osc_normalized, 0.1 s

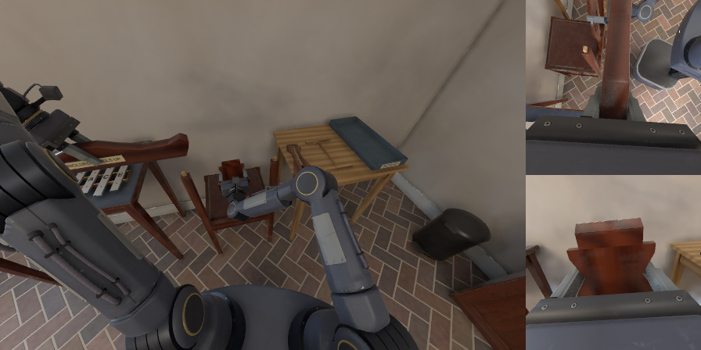R 603 210 118, 94 34 -4, 34 -94 0, 94. L 374 502 378, 16 -43 -89, -94 -35 0, 32. Base. Camera 53 11 694, 68 7 -73, 11 -99 0

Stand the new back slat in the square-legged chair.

[-0.003, 0.000, -0.025, 0.000, 0.000, 0.000, -1.00, 0.000, 0.000, 0.000, 0.000, 0.000, 0.000, 0.99, 0.000, 0.000, 0.000]
